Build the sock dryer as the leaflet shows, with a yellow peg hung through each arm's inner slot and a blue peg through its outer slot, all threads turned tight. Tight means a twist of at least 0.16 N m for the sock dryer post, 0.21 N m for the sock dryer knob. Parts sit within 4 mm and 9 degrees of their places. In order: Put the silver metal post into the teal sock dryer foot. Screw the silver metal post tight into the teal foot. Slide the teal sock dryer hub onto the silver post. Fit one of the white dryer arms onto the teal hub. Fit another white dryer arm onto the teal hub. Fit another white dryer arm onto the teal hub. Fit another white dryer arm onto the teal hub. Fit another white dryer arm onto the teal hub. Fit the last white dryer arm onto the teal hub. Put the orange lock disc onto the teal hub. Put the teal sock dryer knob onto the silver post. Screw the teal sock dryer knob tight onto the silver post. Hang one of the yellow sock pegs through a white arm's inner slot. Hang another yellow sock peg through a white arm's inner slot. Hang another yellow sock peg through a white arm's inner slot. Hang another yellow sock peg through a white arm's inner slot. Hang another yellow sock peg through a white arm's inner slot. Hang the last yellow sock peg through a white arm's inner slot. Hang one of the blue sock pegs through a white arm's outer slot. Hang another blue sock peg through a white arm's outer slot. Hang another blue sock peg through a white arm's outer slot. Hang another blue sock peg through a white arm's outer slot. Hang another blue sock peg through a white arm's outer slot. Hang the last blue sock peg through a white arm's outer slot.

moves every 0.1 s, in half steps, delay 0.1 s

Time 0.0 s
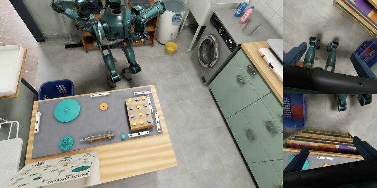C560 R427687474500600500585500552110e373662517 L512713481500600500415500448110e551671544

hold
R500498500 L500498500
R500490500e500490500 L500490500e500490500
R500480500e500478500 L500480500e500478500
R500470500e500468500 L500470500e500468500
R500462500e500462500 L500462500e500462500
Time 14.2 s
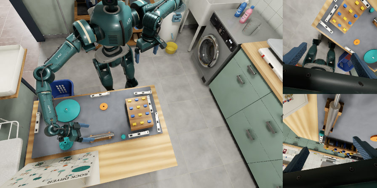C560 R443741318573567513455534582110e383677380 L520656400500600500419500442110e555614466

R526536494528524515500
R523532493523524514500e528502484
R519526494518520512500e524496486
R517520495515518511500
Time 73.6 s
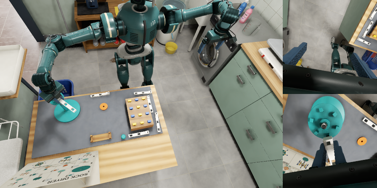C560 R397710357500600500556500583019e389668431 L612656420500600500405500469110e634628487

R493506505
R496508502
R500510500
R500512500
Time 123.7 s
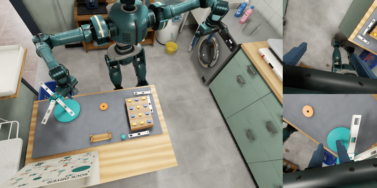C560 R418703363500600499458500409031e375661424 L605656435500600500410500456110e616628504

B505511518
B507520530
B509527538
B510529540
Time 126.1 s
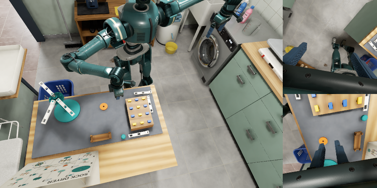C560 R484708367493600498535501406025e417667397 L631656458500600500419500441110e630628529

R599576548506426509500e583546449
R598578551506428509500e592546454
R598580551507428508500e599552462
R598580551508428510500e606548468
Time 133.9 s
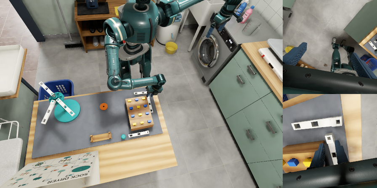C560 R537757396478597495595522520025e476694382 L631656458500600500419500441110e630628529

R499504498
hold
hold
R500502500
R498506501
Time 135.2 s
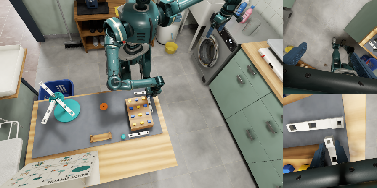C560 R536763396478598495595522520025e475696383 L631656458500600500419500441110e630628529

R498512501
R498510501
hold
hold
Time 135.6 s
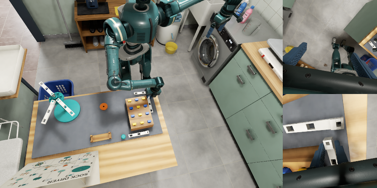C560 R536765396478597495595522520025e475697383 L631656458500600500419500441110e630628529

R498502501501500502475
hold
R500502500
hold
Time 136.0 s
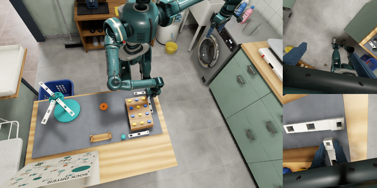C560 R536765396478597495595523520021e476697383 L631656458500600500419500441110e630628529

hold
hold
R504480500
R509454501
R513430501
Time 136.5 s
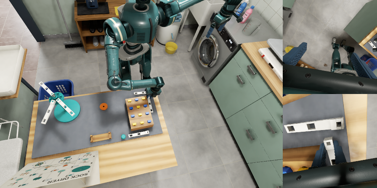C560 R536763396477597496595523520019e476696383 L631656458500600500419500441110e630628529

R504416498500502500500
R474414485497510499500e473448481
R440420470497516499500e438440480
R410428459498522501500
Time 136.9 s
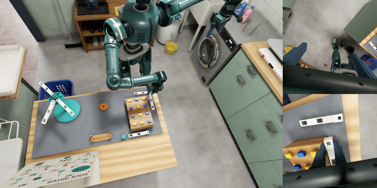C560 R535746394478597495596523516019e474688380 L631656458500600500419500441110e630628529

R390434452498526501500
R378438450496528502500
R376442451496530502500
R375448453496530502500
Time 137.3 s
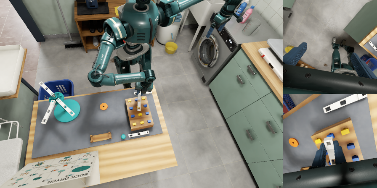C560 R513731384478597497597522498019e450677380 L631656458500600500419500441110e630628529

R374450456496530500500
R376452460497528499500
R375454462497528499500
R376456466496530500500
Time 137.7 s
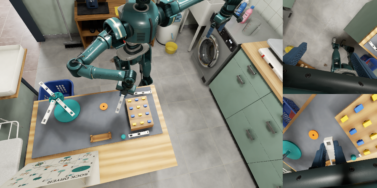C560 R485719374478598500595521475019e424669391 L631656458500600500419500441110e630628529

R375456469495530498500
R376458470497530497500
R375462475497530497500
R377464479497528497500
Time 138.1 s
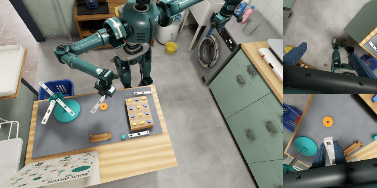C560 R457710366481598502587518454019e407662409 L631656458500600500419500441110e630628529

R376466481496528495500e467490563
R375470484495530493500
R376474486497530493500
R376478488498528494500e487474542
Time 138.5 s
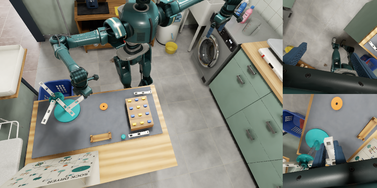C560 R429702362486599503575513435019e398660424 L631656458500600500419500441110e630628529

R375484490496528495500e491472536
R375492495495528493500
R376502496497528493500
R383518498498526494500
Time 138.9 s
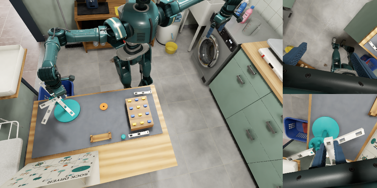C560 R401698360493600503559507420019e396655432 L631656458500600500419500441110e630628529

R399532500498524494500
R426538500498518496500
R454538499499510498500
R478524498
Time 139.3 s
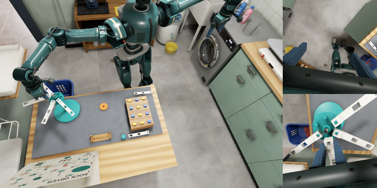C560 R379704360498600503544503410019e396655432 L631656458500600500419500441110e630628529

hold
hold
hold
hold
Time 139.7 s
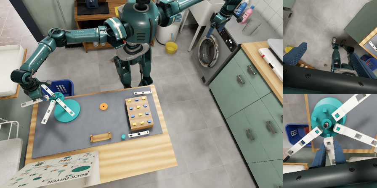C560 R376707360498600503543503410019e396656431 L631656458500600500419500441110e630628529

hold
R503502501502504499500
R505506502504508500500
R506508504505508502500
R507508506505510502500
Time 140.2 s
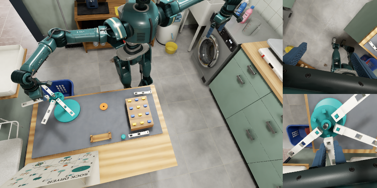C560 R376708360498600505540505408019e396656430 L631656458500600500419500441110e630628529

R507508506504510500500e499508498
R505510502
R502512499
R500510500
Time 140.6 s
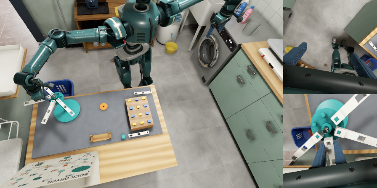C560 R378710361498600508534508406019e396657430 L631656458500600500419500441110e630628529

R500510500
R500512500
R500512500
R500512500
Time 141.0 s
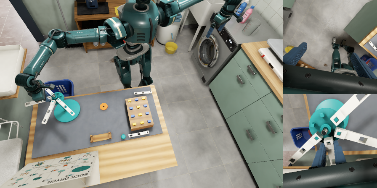C560 R378712361498600508534508406019e396657430 L631656458500600500419500441110e630628529

R500510500500500500512
R500506500
hold
hold
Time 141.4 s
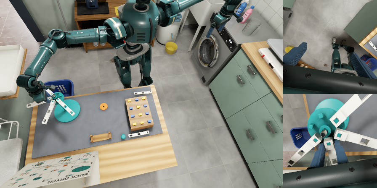C560 R378714361498600508534508406029e396657430 L631656458500600500419500441110e630628529

hold
hold
R504478498
R512454497
R538450493499502498500
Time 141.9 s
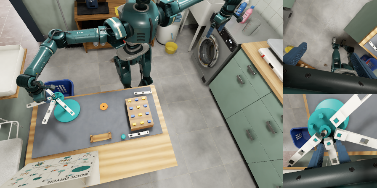C560 R378712361498600507534508406031e396657430 L631656458500600500419500441110e630628529

R568458486
R594474477498502494500
R614490471497504493500e505512485
R624504469496504491500e507514475
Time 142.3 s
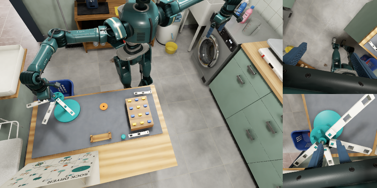C560 R392703358500600506533506406031e397656429 L631656458500600500419500441110e630628529

R628516470496504491500e511512468
R628526470497504493500e514512464
R630534469497504493500e519512456
R629540467497504493500e525512449
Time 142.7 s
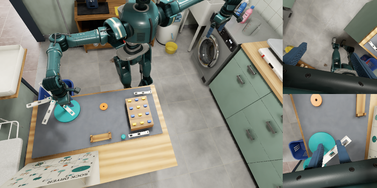C560 R420706351506600503530501405031e399659422 L631656458500600500419500441110e630628529

R627544468498504494500e529518443
R628546470497504497500
R627548468497504499500
R626550470497504499500
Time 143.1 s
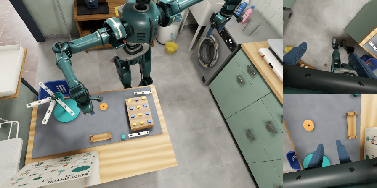C560 R449716344510600501527498404031e406663409 L631656458500600500419500441110e630628529

R628552470498504501500
R625552469499504503500
R625552469499504503500
R624554469500504504500
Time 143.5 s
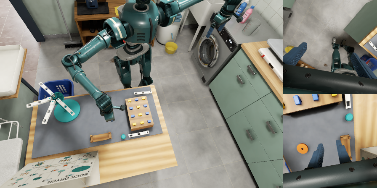C560 R478728338509600500524498403031e421669393 L631656458500600500419500441110e630628529

R624552469500504506500
R626550470500504506500e621526453
R624548469499504507500
R614544471499504507500
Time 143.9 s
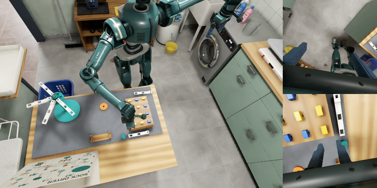C560 R506740332505600501521500402031e446677381 L631656458500600500419500441110e630628529

R598542475500502506500
R572534481500502504500
R545526488
R519514492
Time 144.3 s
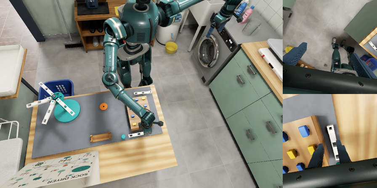C560 R528749327500600501519501402031e474681378 L631656458500600500419500441110e630628529

hold
R499500498
hold
R499502498
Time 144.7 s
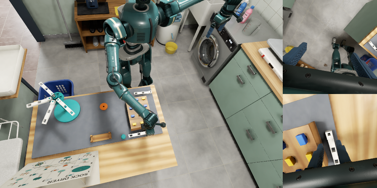C560 R530750326500600500519500402031e478682378 L631656458500600500419500441110e630628529

R499512498
R499524498498498501500
R497534499498496501500
R497538499
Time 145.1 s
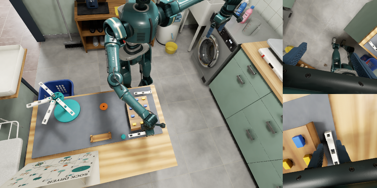C560 R530754326500600500520500402031e479683379 L631656458500600500419500441110e630628529

R498532496
R499524498
R500514500
R500506500
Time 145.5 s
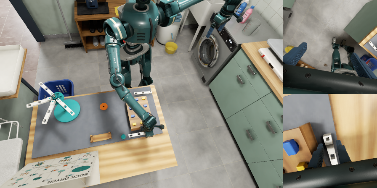C560 R530761325500600500521500402031e481686380 L631656458500600500419500441110e630628529

hold
hold
hold
R500504500
R500510500
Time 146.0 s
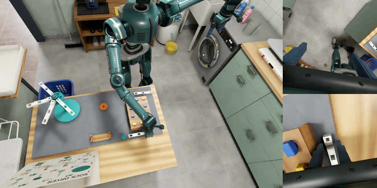C560 R530761325500600499521500402031e482687380 L631656458500600500419500441110e630628529

R500512500
R500512500
R500512500
R500512500
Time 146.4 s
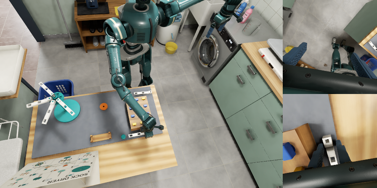C560 R530764325500600500521500402031e483688381 L631656458500600500419500441110e630628529

R500510500
R500510500
R500510500
hold
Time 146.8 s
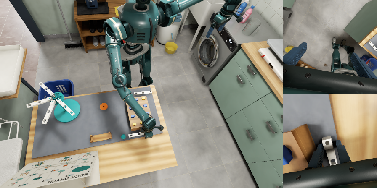C560 R530766325500600500521500402031e484689381 L631656458500600500419500441110e630628529

hold
R500500500500500500469
hold
hold
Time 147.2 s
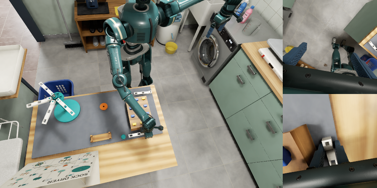C560 R530767325500600500521500402021e484689381 L631656458500600500419500441110e630628529

hold
hold
hold
R500484500
R500468500
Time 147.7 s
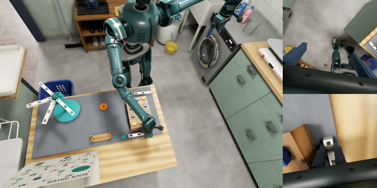C560 R530766325500600500521500402019e484689381 L631656458500600500419500441110e630628529

R499452498
R496442502
R483434507500506500500
R465430514500514500500
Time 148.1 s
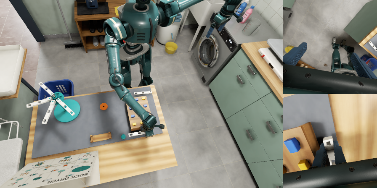C560 R529757325500600499521499402019e479685379 L631656458500600500419500441110e630628529

R436432524502526499500
R410436534502536499500
R390440542502544499500
R381444546502548499500
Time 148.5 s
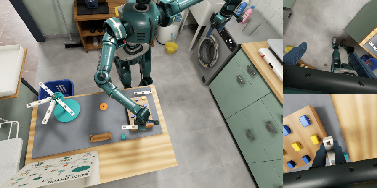C560 R516742330500600499502499400019e458678378 L631656458500600500419500441110e630628529

R377448548502550499500
R375452548503550501500
R376456550503550501500
R373458549503550501500
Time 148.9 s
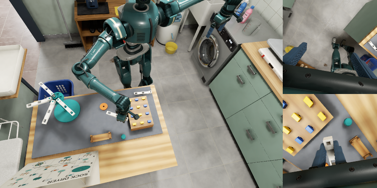C560 R489730340500600499466499406019e430672388 L631656458500600500419500441110e630628529

R375460548502550499500
R377460548502550499500
R377462548502550499500
R375464548502550499500
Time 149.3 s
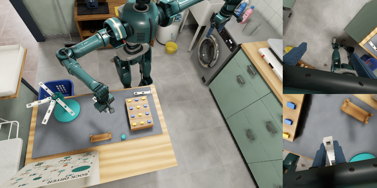C560 R462721351500600499433500426019e409664406 L631656458500600500419500441110e630628529

R375466548503550501500e449474598
R377470548503550501500e459484596
R379474547500550500500e469482594
R377476548500550500500e478484589
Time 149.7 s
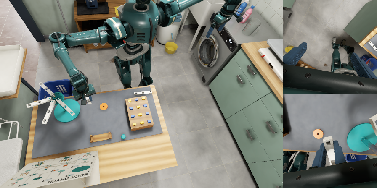C560 R434713361500600500410500457019e397658428 L631656458500600500419500441110e630628529

R377480548500548500500e485488581
R378486545502548499500e492486570
R388494543503544501500e496488560
R403500537501540502500e498496544
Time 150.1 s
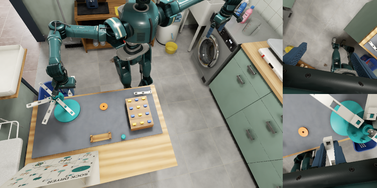C560 R407709372501600500400501493019e393655446 L631656458500600500419500441110e630628529

R429504527501530502500
R455506516500518500500
R477504507500508500500
hold
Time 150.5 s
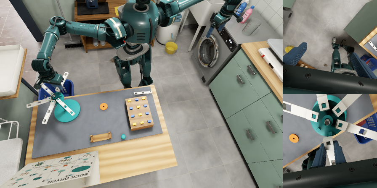C560 R390709378501600500401501517019e393654454 L631656458500600500419500441110e630628529

hold
hold
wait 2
R500502496
R501504491500498500500
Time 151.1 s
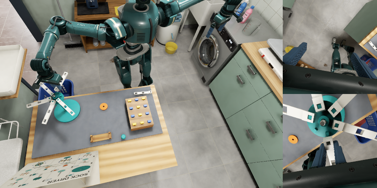C560 R389709378500600500402500517019e393654454 L631656458500600500419500441110e630628529

R498504490500496500500
R498502490
R498502490500498500500
R499506492
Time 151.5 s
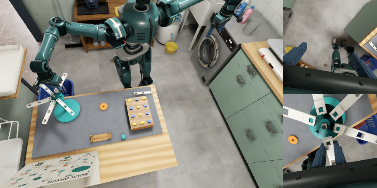C560 R389710376501600500401501516019e393654452 L631656458500600500419500441110e630628529

R500510496
R500510500
R501512502
R500512500
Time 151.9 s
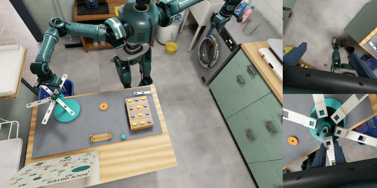C560 R389712375500600500401501515019e393654451 L631656458500600500419500441110e630628529

R500512500
R500510500
R500510500
R500510500500498500512
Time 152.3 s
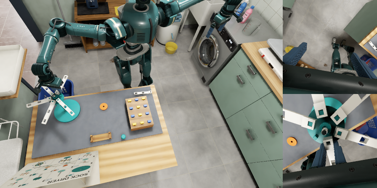C560 R389714375500600500401501515019e393655451 L631656458500600500419500441110e630628529

hold
hold
hold
hold
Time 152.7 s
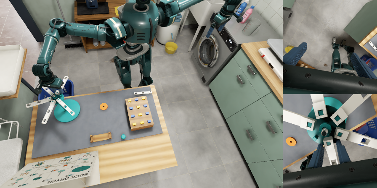C560 R389716375500600500401501514031e393655451 L631656458500600500419500441110e630628529

hold
hold
R500484500
R502470499500500500507
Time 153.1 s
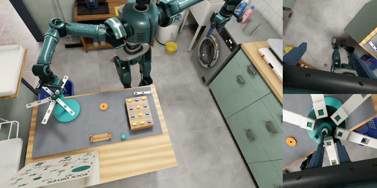C560 R389716375501600500401501514031e393655451 L631656458500600500419500441110e630628529

R517468495500496500500e500502494
R539472489500488500500
R572482480499478498500
R600494475500470494500
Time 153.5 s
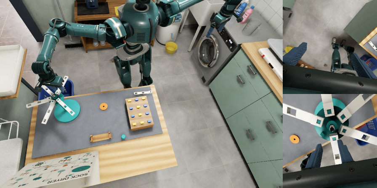C560 R393709374501600499401501510038e393655450 L631656458500600500419500441110e630628529

R619504473499462492500
R628514476499458492500e505512453
R631520482497458493500e506520450
R630524486497458493500
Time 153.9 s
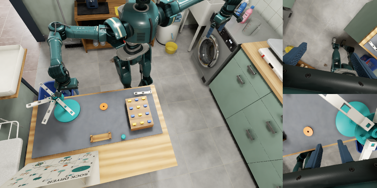C560 R419710369506600500402505482038e394656441 L631656458500600500419500441110e630628529

R629526493495458493500
R626530501495458493500
R625534505496458495500
R623536511495458498500
